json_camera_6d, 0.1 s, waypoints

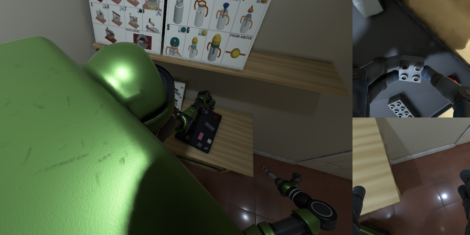R 586 333 674, 43 -3 90, 83 40 -38, 126, tips 0 -75 146, 12 74 147, -12 74 147. L 277 -57 1076, 0 51 86, 99 -12 7, 25, tips 0 21 144, 12 -21 146, -12 -22 146. Base. Head 58 59. Camera 1805, 0 -51 -86
{"right": {"position": [0.586, 0.333, 0.674], "rotation": [0.346, -0.918, -0.195, 0.835, 0.396, -0.383], "gripper": 0.126, "thumb": [0.000, -0.075, 0.146], "index": [0.012, 0.074, 0.147], "middle": [-0.012, 0.074, 0.147]}, "left": {"position": [0.277, -0.057, 1.076], "rotation": [-0.143, -0.854, 0.500, 0.990, -0.122, 0.074], "gripper": 0.025, "thumb": [0.000, 0.021, 0.144], "index": [0.012, -0.021, 0.146], "middle": [-0.012, -0.022, 0.146]}, "base": [0.000, 0.000, 0.000], "head": [1.017, 1.034]}

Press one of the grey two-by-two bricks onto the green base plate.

{"right": {"position": [0.585, 0.333, 0.674], "rotation": [0.345, -0.918, -0.196, 0.835, 0.396, -0.383], "gripper": 0.126, "thumb": [0.000, -0.075, 0.146], "index": [0.012, 0.074, 0.147], "middle": [-0.012, 0.074, 0.147]}, "left": {"position": [0.248, -0.058, 1.072], "rotation": [-0.134, -0.854, 0.502, 0.991, -0.119, 0.063], "gripper": 0.012, "thumb": [0.000, -0.001, 0.135], "index": [0.012, -0.002, 0.139], "middle": [-0.012, -0.003, 0.140]}, "base": [0.000, 0.000, 0.000], "head": [1.007, 1.034]}
